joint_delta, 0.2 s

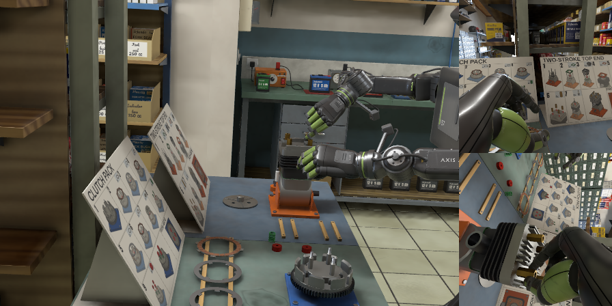R joints 84 35 -80 122 43 -69 5, 496 -34 221, 64 -21 -74, 31 95 0, 0, tips 15 35 124, 16 56 125, 6 44 71, -10 40 62, -21 39 56. L joints 54 83 -66 109 47 -3 74, 539 304 216, 46 -63 -63, -86 -15 -48, 15, tips 15 -26 124, 15 -68 125, 6 -43 74, -10 -40 66, -21 -39 60. Torso joints 461. Base. Camera 733 1591 611, 0 -96 -27, -100 -1 5

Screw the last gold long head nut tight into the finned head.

R508455490495458409589500t506540477i508462475m500500497r500500497l500500498 L492500507499496501503501t500500500i500500500m500500500r500500500l500500499 T501 B500500500
